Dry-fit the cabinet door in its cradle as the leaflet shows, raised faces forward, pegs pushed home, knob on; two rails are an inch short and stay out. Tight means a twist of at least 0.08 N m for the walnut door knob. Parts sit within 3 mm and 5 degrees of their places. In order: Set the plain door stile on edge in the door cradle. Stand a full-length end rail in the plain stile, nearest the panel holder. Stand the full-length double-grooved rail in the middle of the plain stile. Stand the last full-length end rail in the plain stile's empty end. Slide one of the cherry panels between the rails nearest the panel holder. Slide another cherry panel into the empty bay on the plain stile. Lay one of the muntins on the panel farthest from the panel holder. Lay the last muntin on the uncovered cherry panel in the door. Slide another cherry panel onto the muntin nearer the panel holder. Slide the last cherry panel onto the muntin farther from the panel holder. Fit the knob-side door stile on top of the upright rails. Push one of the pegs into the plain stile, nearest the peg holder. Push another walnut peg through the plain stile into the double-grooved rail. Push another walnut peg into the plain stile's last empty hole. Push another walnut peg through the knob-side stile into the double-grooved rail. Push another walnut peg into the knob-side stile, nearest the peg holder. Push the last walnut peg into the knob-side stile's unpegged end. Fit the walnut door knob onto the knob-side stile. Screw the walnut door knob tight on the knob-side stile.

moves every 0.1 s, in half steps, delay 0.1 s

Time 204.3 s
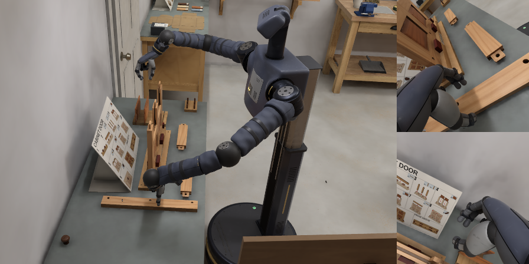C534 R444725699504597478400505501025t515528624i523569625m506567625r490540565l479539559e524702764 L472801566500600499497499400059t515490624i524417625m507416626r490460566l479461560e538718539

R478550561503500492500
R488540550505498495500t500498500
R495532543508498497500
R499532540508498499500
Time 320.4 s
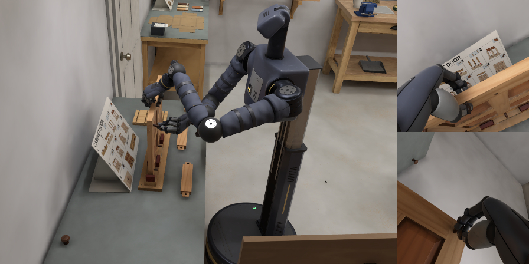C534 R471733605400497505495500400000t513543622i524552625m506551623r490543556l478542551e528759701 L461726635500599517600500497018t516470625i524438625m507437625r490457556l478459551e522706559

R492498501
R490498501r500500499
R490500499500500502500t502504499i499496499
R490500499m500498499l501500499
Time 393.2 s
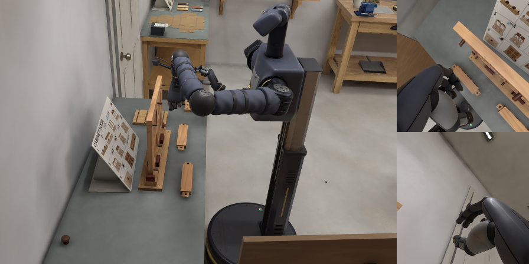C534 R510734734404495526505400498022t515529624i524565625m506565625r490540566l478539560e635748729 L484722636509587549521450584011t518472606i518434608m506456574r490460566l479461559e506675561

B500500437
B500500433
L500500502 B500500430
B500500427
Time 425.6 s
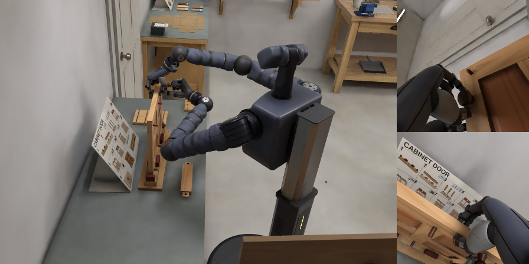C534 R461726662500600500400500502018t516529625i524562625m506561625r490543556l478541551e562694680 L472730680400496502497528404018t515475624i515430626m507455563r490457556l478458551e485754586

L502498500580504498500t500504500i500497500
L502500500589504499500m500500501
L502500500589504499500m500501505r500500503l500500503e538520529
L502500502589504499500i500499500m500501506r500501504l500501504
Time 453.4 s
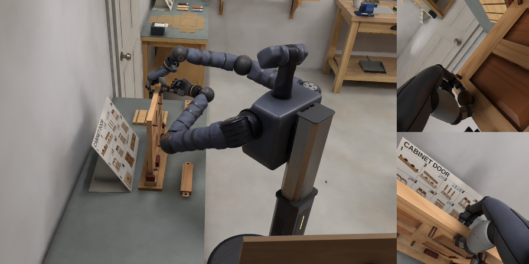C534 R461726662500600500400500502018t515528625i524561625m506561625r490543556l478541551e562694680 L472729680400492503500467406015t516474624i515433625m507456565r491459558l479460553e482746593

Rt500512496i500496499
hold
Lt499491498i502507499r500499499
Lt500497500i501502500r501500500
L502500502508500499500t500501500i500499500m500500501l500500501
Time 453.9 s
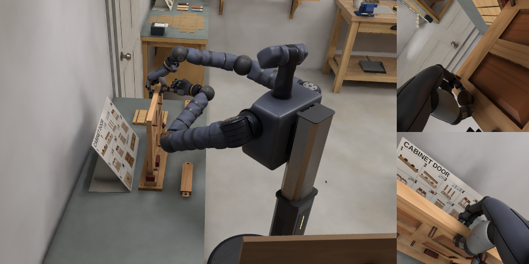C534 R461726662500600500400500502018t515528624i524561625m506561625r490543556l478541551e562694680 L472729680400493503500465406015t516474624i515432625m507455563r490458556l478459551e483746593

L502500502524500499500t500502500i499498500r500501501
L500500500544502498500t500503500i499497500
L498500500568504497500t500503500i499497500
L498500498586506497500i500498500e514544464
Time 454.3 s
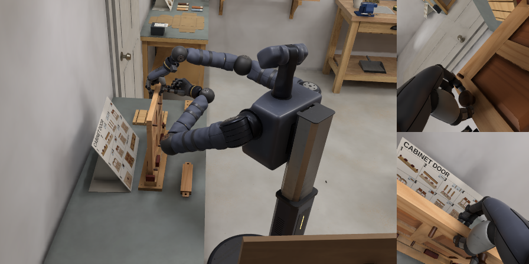C534 R461726662499600500400499502018t515529624i524561625m506561625r490543556l478541551e562694680 L472729680400493502498489401020t516478625i515430625m507455564r490459557l478459552e484752589

L500502498596508496500t500502500m500501502r500500501l500501501
L500502500598508498500i501499500m500501505r500500502l500500503e529540486
L502500502598506498500i500498500m500500506r500499505l501502505
L502500502596506498500m500500506r500500504l500501503
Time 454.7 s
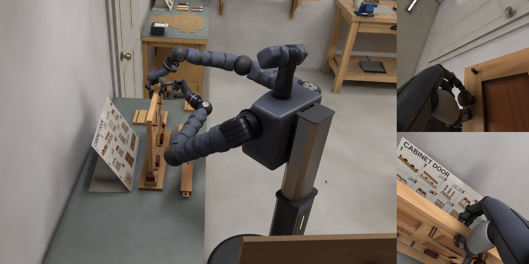C534 R461726662500600500400500502018t515529624i524561625m506561625r490543556l478541551e562694680 L472729680400494503494557418023t516480625i515428625m507457567r490459559l478459554e490760586

L502502500596506498500m499500505l500500503e539514537
L500500500598506498500t499500500r500500502l500500502
L500498500598508498500m500500502
L502500500595506498500r500500502
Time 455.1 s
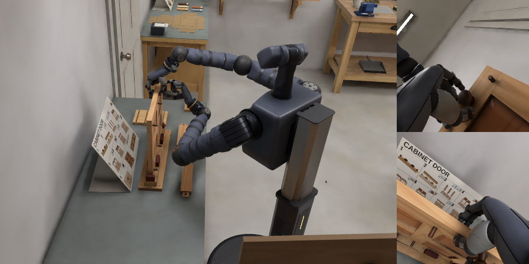C534 R461726662500600500400500502018t515529624i524561625m506561625r490543556l478541551e562694680 L472729680400494504493598479024t515480625i515426625m506457573r490459563l478460558e500762596

L502500502580504498500r500500502l501500501
L502500502562504498500
L502500500534502500500r500501502
Ll500501501
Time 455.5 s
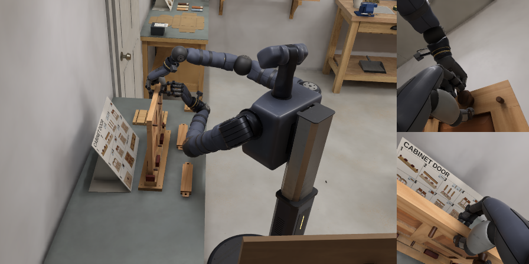C534 R461726662499600500400499502018t515529624i524562625m506561625r490543556l478541551e562694680 L472729680400492504494594533024t515480625i515426625m507457574r490459565l479460559e508760607

hold
L500500500500500498500
L500498500t500495500i500503501
Lt500494500i500504501
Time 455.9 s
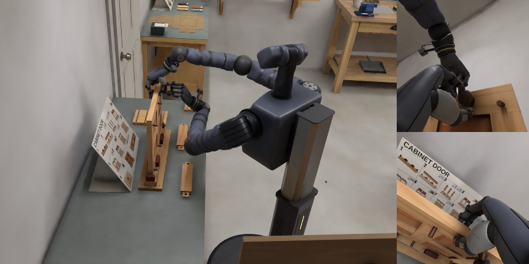C534 R461726662500600500400500502018t515529624i524561625m506561625r490543556l478541551e562694680 L472729680400493504494594535024t515480625i515426625m507457574r490460566l479461560e508760607

L500500498494500501500t500494500i500505500
L500500500476498501500t500495500i500508500
L500500500454496502500t500500499i500508500
L498500498428494503500t500496499i501505499e451512444
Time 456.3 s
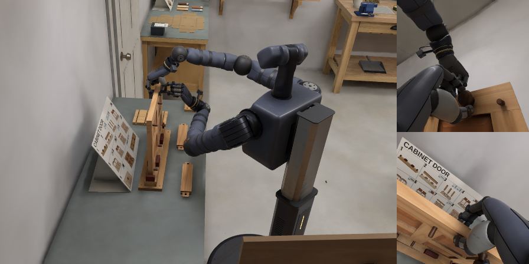C534 R461726662499600500400499502018t515529624i524562625m506561625r490543556l478541551e562694680 L472729680400493503494597522017t515475625i515431626m507457574r490460566l479461560e505761603

L498500498406494504500t500491498i501507498m500500499r500499498l500499498
L500502500398492505500t501486497i502510496m500500497r500500497l501500497
Rt501511497m500494497 L502500500396492505500t500487497i501511497l501500497e452496440
L502500500396494505500t500487497i502513497m500500497r500500497l501499497
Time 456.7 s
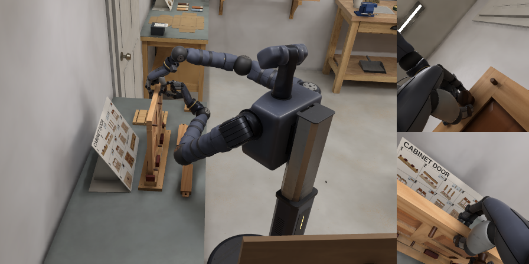C534 R461726662500600500400500502018t515529624i524561625m506561625r490543556l478541551e562694680 L471729680400493502493588454014t516473624i515432626m507456572r491460564l479461558e494762589

L502500500396494505500t500488497m500500497r500500497l501500497e462478471
L502498500396492505500i502513497m500500497l500500498
L502498502396492505500m500500497r499500497l500500498e469460512
L502500502396492505500
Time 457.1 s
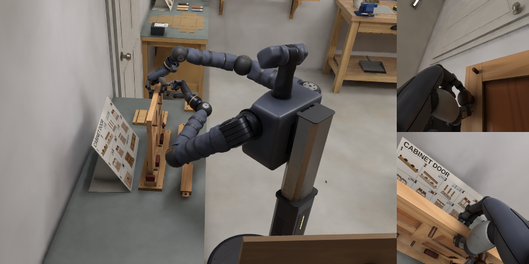C534 R461726662500600500400500502018t515528624i524561625m506561624r490543556l478541551e562694680 L472729680400492502496529404014t515473624i515432626m507456568r491460561l479461555e486756586

L502500502398492505500m500500497r500500497l500499498
L502500502412494503500
L502500500432496501500i502511497m500500497r500499498l500499498
L504500499462498499500
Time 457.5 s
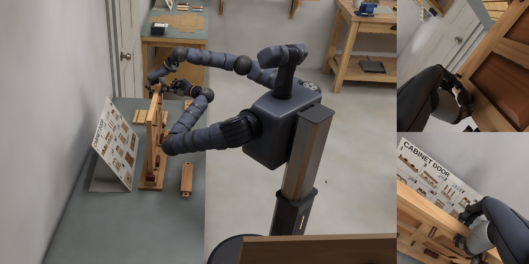C534 R461726662500600500400500502018t515528624i524561625m506561624r490543556l478541551e562694680 L471729680400491503501460408014t516474624i515434625m507456565r490460558l479460552e484746595

L502500502488498500500
Lm500499499r500499499l500499499
hold
Lt500491498i501508498
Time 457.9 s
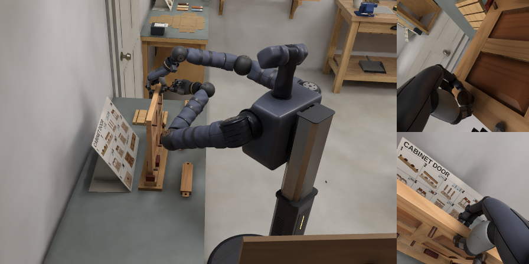C534 R461726662500600500400500502018t515528624i524561625m506560624r490543556l478541551e562694680 L472729680400491503502450414014t516474624i516434625m507455563r490459556l478458551e484745596

Lt500497499i500503499
L502500500506500499500t500501500i500499500m500501501r500501501l500501501e498498498
L502500500524502499500t500502500i500498500
Ri499496499m500496499 L502500500544504498500t500503500i500497500
L500502500568506497500t500504500i500496500
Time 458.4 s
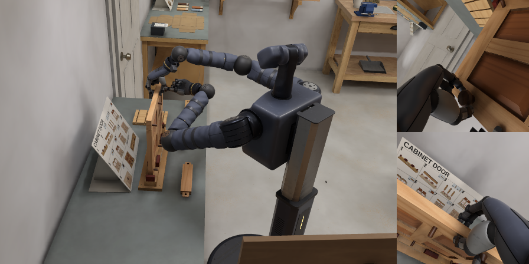C534 R461726662500600500400500502018t515528624i524561625m506561625r490543556l478541551e562694680 L472729680400491503500465406018t516477625i515431625m507456564r490460557l478459552e484748593

L498500500586506497500t500504500i500495500m500500504r500500503l501501503
L500500498594508496500m500500506r500501504e517548462
L500500500596508496500i500498500m500501507r500500507
L500502500596508498500m499500506r499499504l500501505
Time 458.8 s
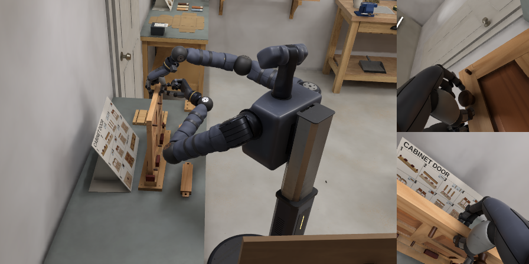C534 R461726662499600500400499502018t515529624i524561625m506561625r490543556l478541551e562694680 L472729680400493503495533406024t515480625i515426625m507457570r491460562l479460554e488758585

L500502500596508498500r500499503e533530504
L500500500596508498500m500499503r500500502
L502500502596508498500l500500502
L502502502596508498500m500500501e541504553
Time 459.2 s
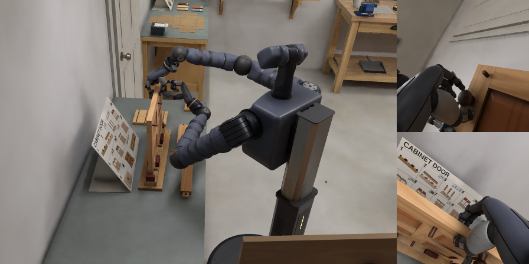C534 R461726662499600500400500502018t515529624i524561625m506561625r490543556l478541551e562694680 L472729680400492503492588452025t515481625i515426625m506456574r490460565l478461559e496764589

L500500500596508498500
L500498500596508498500
L502500500594508496500
L502498502580506496500e541468569
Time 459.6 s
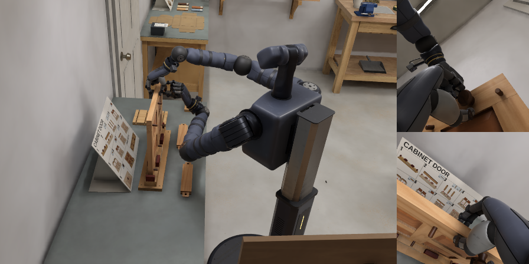C534 R461726662500600500400500502018t515529624i524561625m506561625r490543556l478541551e562694680 L472729680400491504492597523024t515481625i515426625m506457574r490460566l478461560e506762604

L502500502560504496500e517458554
Rt502512497m500494497 L500498500534502498500
hold
L500500498
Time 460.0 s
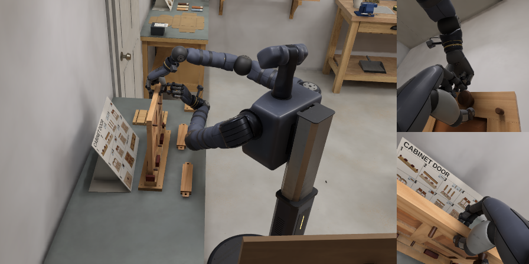C534 R461726662499600500400499502018t515529624i524561625m507561625r490543556l478541551e562694680 L472729680401491503494586550024t516481625i515426625m506457574r490460566l478461560e509756612

hold
Lt500495500i500504500
Li500505500e494494499
L500500498496500501500t499495500i499505500
L500500498478498501500t499495500i499505500
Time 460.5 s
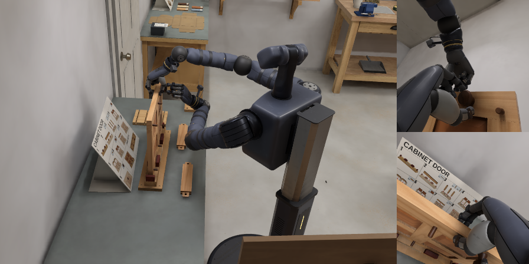C534 R461726662500600500400500502018t515529624i524561625m507561625r490543556l478541551e562694680 L472729680400491503494587550019t516477625i516429626m506457574r490460566l478461560e508755611

L500500500456496502500t499500500i500505500e483526464
L500500500432494503500t500498499i501504499
L500500498414492505500t500494498i501507498m500500499r500500499l501500499e457528429
L500500498406492506500t501489497i502511497m500500497r500500497l501500497
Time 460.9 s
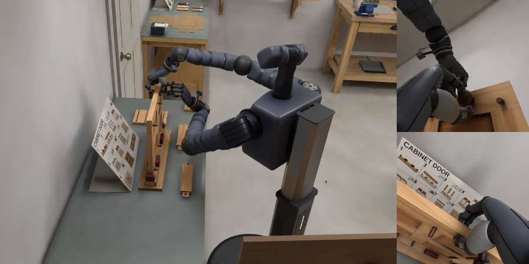C534 R461726662500600500400500502018t515529624i524561625m507561625r490543556l478541551e562694680 L472729680400492503492599512017t515476624i515432626m506457574r490460566l478461560e501761600

L500500500404492504500i501511497
L502500500402492504500t500489498i501511497m500500497r500500497l501500497
L502500500402494506500t500490498m500500497r500500497l501499497e455490449
L502500500404494506500m500500497
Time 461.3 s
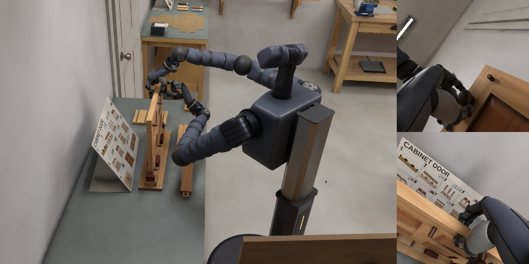C534 R461726662500600500400500502018t515528624i524561625m507561625r490543556l478541551e562694680 L472729680400492502492581442015t515474624i515432625m506457571r490460562l479461556e492762586

L500500500404492504500m500500497r500500497l500500498e466474484
L500500500404490504500m500500497r500500497l500500498
L502500500406492504500e474460517
L502500500420494502500m500500497r499499498l500499498
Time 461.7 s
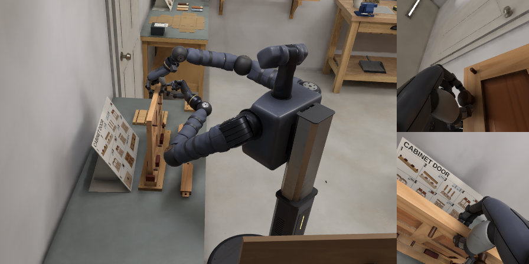C534 R461726662500600500400500502018t515528624i524561625m507561624r490543556l478541551e562694680 L472729680400490503495521402015t515474624i515432625m506457567r491460559l479460553e485755586

L502500500438494502500
L502498500464496501500
Lm500499498r500499499l500499499
hold
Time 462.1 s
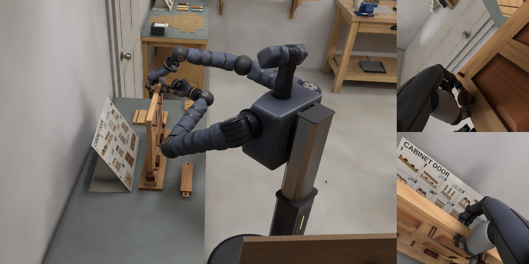C534 R461726662500600500400500502018t516528624i524561625m507561624r490543556l478541551e562694680 L472729680400491503498482402015t515474624i515433625m506457564r490459557l479460552e483750589

L502500500
Lt500492498i501508498r500499500
Lt500497500i500503500
Rt500512497m499495498 L502500500506500501500t500501500i500499500m500500501r500501500
L502500500522502499500t500502500i500498500r500501500
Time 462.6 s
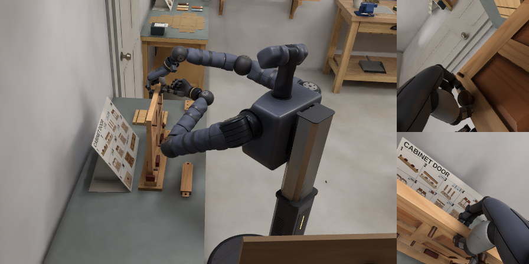C534 R461726662500600500400500502018t516528624i524561625m506561624r490543556l478541551e562694680 L472729680401491503498484401017t515476625i515432625m506456563r490458557l478459551e484751589

L500500498542504499500t500503500i500497500
L500500498568506497500t500503500i500497500e513532474
L500500500588508497500i500497500
L500500500595508498500
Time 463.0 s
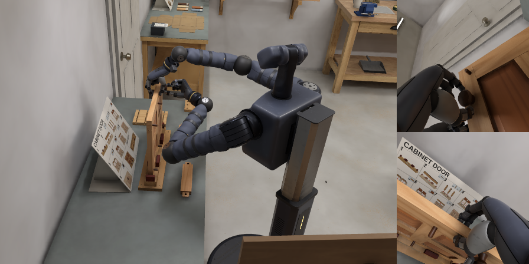C534 R461726662500600500400500502018t515529624i524561625m506561625r490543556l478541551e562694680 L472729680400491503494532405022t515479624i515428625m506456564r490459557l478459551e487758585

L500500500596508498500t500501500m500501504r500500503l500501501e533530506
L502500502598510498500m500500506r500501504l500502505
L502500502596510498500t500501500i500499500m500500506r500501507l500501504
L500500500596508496500m500500506l500501503e541504553
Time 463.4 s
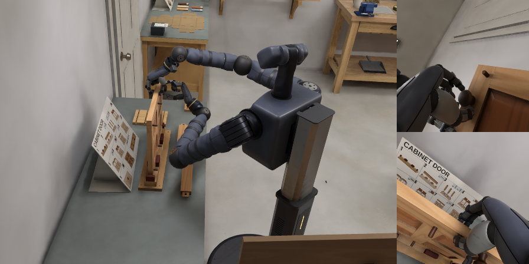C534 R461726662500600500400500502018t515529624i524561625m506561625r490543556l478541551e562694680 L472729680400491503491587452023t515480624i515427625m506456569r490460561l478460555e495763589

L500500500596508496500m500501504r500500504l500500502
L502500502596508496500m500500503
L502498502594508496500m500500502r500500502l501500502
L502498500582506496500e541468569
